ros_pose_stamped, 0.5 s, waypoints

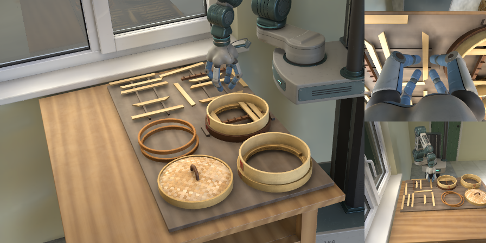R 369 38 81, 0 0 -100, 55 83 0, 36, tips 0 -28 157, 28 0 158, 0 28 157, -28 0 157. Base. Camera 622 1754 1045, -4 -84 -54, -99 11 -8
pose: {position: {x: 0.3688, y: 0.0378, z: 0.0813}, orientation: {x: 0.287, y: 0.958, z: 0.000, w: 0.001}}
gripper: {position: 0.0364}
thumb: {thumb_x: 0.0000, thumb_y: -0.0278, thumb_z: 0.1571}
index: {index_x: 0.0283, index_y: 0.0000, index_z: 0.1575}
middle: {middle_x: 0.0000, middle_y: 0.0276, middle_z: 0.1574}
ring: {ring_x: -0.0276, ring_y: 0.0000, ring_z: 0.1572}
base: {forward: 0.0000, left: 0.0000, turn_left: 0.000}

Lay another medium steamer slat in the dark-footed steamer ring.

pose: {position: {x: 0.3773, y: 0.0399, z: 0.0420}, orientation: {x: 0.287, y: 0.958, z: 0.000, w: 0.001}}
gripper: {position: 0.0365}
thumb: {thumb_x: 0.0000, thumb_y: -0.0283, thumb_z: 0.1568}
index: {index_x: 0.0285, index_y: 0.0000, index_z: 0.1575}
middle: {middle_x: 0.0000, middle_y: 0.0280, middle_z: 0.1568}
ring: {ring_x: -0.0277, ring_y: 0.0000, ring_z: 0.1572}
